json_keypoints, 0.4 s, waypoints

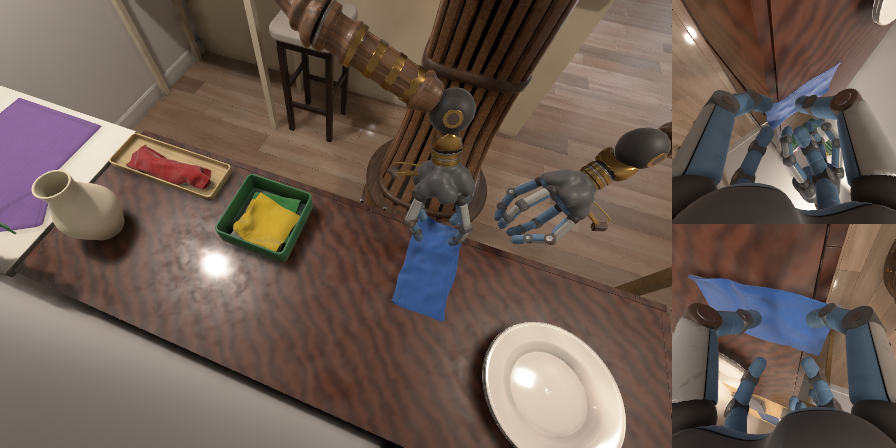R 615 5 68, 32 25 -91, -73 68 -7, 86, tips 0 -53 179, 52 0 179, 0 52 179, -52 0 179. L 554 169 74, 52 -54 -67, 80 59 14, 49, tips 0 34 179, 34 0 179, 0 -34 179, -34 0 179. Base. Camera 1036 -112 745, -44 -15 -88, -35 93 2
{"right": {"points": [577.0, -25.3, 177.6, 654.1, -30.8, 71.6, 576.6, 41.0, 64.4], "thumb": [0.0, -53.3, 178.7], "index": [52.0, 0.4, 179.0], "middle": [0.1, 52.1, 179.1], "ring": [-52.2, -0.4, 178.9]}, "left": {"points": [492.3, 233.9, 154.3, 581.6, 189.6, 79.3, 526.9, 149.1, 69.5], "thumb": [0.0, 34.1, 178.7], "index": [34.0, -0.1, 178.7], "middle": [0.3, -34.3, 179.1], "ring": [-33.9, 0.1, 179.2]}, "base": [0.0, 0.0, 0.000]}

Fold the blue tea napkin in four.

{"right": {"points": [537.6, -44.0, 176.2, 622.7, -32.2, 80.8, 555.5, 28.7, 71.9], "thumb": [0.0, -45.1, 178.7], "index": [44.1, 0.4, 179.0], "middle": [0.1, 44.4, 179.0], "ring": [-44.2, -0.4, 178.9]}, "left": {"points": [469.8, 215.7, 132.1, 564.6, 168.7, 65.8, 509.9, 128.7, 52.0], "thumb": [0.0, 33.3, 178.7], "middle": [0.3, -34.1, 179.1], "ring": [-34.0, 0.1, 179.2]}}
